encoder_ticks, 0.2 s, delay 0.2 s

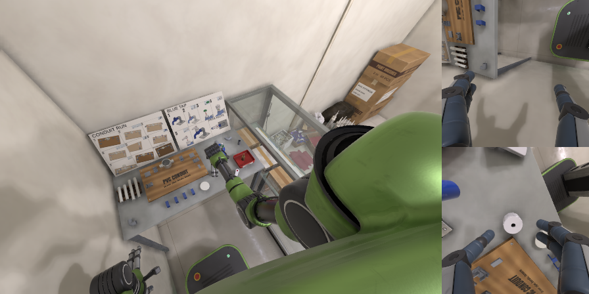R joints 2 12 73 -15 -58 -149, 559 -249 65, -15 8 -98, -87 46 17, 69, tips 0 -44 146, 12 43 147, -12 42 147. L joints 0 -41 138 0 -112 0, 243 221 194, 43 0 -90, -90 0 -43, 126, tips 0 75 145, 12 -74 147, -12 -74 147. Torso joints 836. Camera 97 -36 983, 52 -29 -80, -48 -88 0
2068,2181,2877,1877,1389,356,69,0,-44,146,12,43,147,-12,42,147,2047,1586,3621,2047,775,2049,126,0,75,145,12,-74,147,-12,-74,147,836

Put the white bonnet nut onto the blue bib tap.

2068,2185,2853,1872,1410,364,64,0,-39,146,12,38,147,-12,37,147,2046,1586,3621,2047,775,2050,126,0,75,145,12,-74,147,-12,-74,147,836
